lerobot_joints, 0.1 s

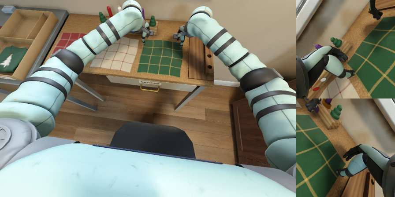R joints 68 31 -45 75 59 -81 62, 668 -95 798, -1 0 -100, 99 17 -1, 39, tips 13 13 104, 18 65 105, 3 65 105. L joints 69 33 -46 78 61 -83 64, 662 98 809, 0 1 -100, -98 17 0, 39, tips 13 -14 105, 18 -65 105, 4 -66 105. Torso joints 173. Base. Head 7 59. Camera 168 9 1259, 31 6 -95, 12 -99 -3
{"right_j1.pos": 68.0, "right_j2.pos": 30.7, "right_j3.pos": -44.8, "right_j4.pos": 74.7, "right_j5.pos": 58.6, "right_j6.pos": -80.9, "right_j7.pos": 62.5, "right_grip.pos": 49, "right_thumb_x.pos": 12.8, "right_thumb_y.pos": 13.4, "right_thumb_z.pos": 104.5, "right_index_x.pos": 17.7, "right_index_y.pos": 65.3, "right_index_z.pos": 105.5, "right_middle_x.pos": 3.5, "right_middle_y.pos": 65.0, "right_middle_z.pos": 105.2, "left_j1.pos": 68.5, "left_j2.pos": 32.9, "left_j3.pos": -45.9, "left_j4.pos": 78.1, "left_j5.pos": 60.7, "left_j6.pos": -82.6, "left_j7.pos": 64.4, "left_grip.pos": 49, "left_thumb_x.pos": 12.8, "left_thumb_y.pos": -13.5, "left_thumb_z.pos": 104.5, "left_index_x.pos": 17.5, "left_index_y.pos": -65.3, "left_index_z.pos": 105.2, "left_middle_x.pos": 3.8, "left_middle_y.pos": -65.8, "left_middle_z.pos": 105.1, "t1.pos": 172.7, "forward.pos": 0.0, "left.pos": 0.0, "turn_left.pos": 0.0, "pan.pos": 7.3, "tilt.pos": 59.2}

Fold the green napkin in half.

{"right_j1.pos": 67.4, "right_j2.pos": 29.9, "right_j3.pos": -45.3, "right_j4.pos": 73.2, "right_j5.pos": 57.0, "right_j6.pos": -78.7, "right_j7.pos": 61.7, "right_grip.pos": 49, "right_thumb_x.pos": 12.9, "right_thumb_y.pos": 12.7, "right_thumb_z.pos": 104.6, "right_index_x.pos": 17.7, "right_index_y.pos": 65.6, "right_index_z.pos": 105.5, "right_middle_x.pos": 3.5, "right_middle_y.pos": 65.6, "right_middle_z.pos": 105.3, "left_j1.pos": 68.7, "left_j2.pos": 30.5, "left_j3.pos": -46.7, "left_j4.pos": 73.0, "left_j5.pos": 57.8, "left_j6.pos": -78.0, "left_j7.pos": 61.8, "left_grip.pos": 49, "left_thumb_x.pos": 12.9, "left_thumb_y.pos": -13.2, "left_thumb_z.pos": 104.6, "left_index_x.pos": 17.5, "left_index_y.pos": -65.5, "left_index_z.pos": 105.2, "left_middle_x.pos": 3.8, "left_middle_y.pos": -65.8, "left_middle_z.pos": 105.1, "t1.pos": 172.7, "forward.pos": 0.0, "left.pos": -0.1, "turn_left.pos": 0.0, "pan.pos": 7.3, "tilt.pos": 59.2}
